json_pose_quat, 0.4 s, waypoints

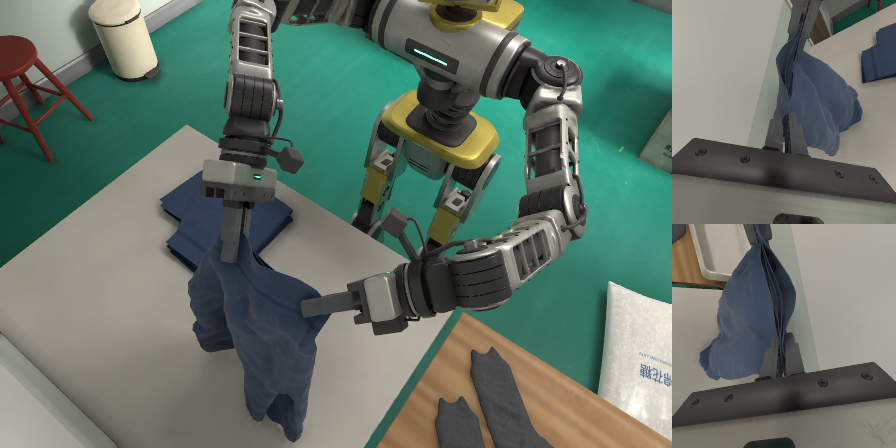R 685 25 466, 69 38 -61, 66 1 75, 6. L 680 163 469, 51 -73 -45, -67 0 -75, 5. Base. Camera 888 342 1052, -46 -33 -82, -61 80 2
{"right": {"position": [0.685, 0.025, 0.466], "rotation": [0.159, 0.574, 0.691, 0.409], "gripper": 0.006}, "left": {"position": [0.680, 0.163, 0.469], "rotation": [0.008, -0.476, 0.707, -0.522], "gripper": 0.005}, "base": [0.000, 0.000, 0.000]}

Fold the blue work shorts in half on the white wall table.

{"right": {"position": [0.645, 0.024, 0.403], "rotation": [0.142, 0.584, 0.696, 0.393]}, "left": {"position": [0.639, 0.164, 0.405], "rotation": [-0.012, -0.489, 0.707, -0.511], "gripper": 0.000}}
